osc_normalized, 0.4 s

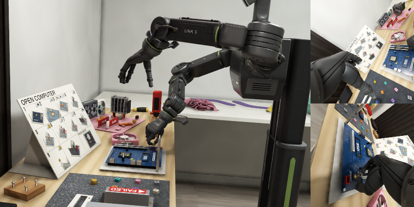R 444 -3 43, 20 -17 -97, 65 76 0, 8, tips 15 24 91, 15 51 92, 5 38 55, -9 35 48, -19 35 44. L 494 295 351, 0 0 -100, -87 50 0, 81, tips 13 10 103, 18 -89 104, 3 -90 105, -11 -90 102, -24 -88 86. Base. Camera 396 1415 513, 3 -98 -20, -100 -5 6

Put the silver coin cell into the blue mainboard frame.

[0.005, -0.006, -0.012, 0.000, 0.000, 0.000, 1.00, 0.000, 0.000, 0.000, 0.000, 0.000, 0.000, 0.000, 0.000, 0.000, 0.000, 0.000, 0.000, 0.000, 0.000, 0.000, 0.000, 0.000, 0.000, 0.000, 0.000, 0.000, -1.00, 0.000, 0.000, 0.000, 0.000, 0.000, 0.000, 0.000, 0.000, 0.000, 0.000, 0.000, 0.000, 0.000, 0.000, 0.000, 0.000, 0.000, 0.000]
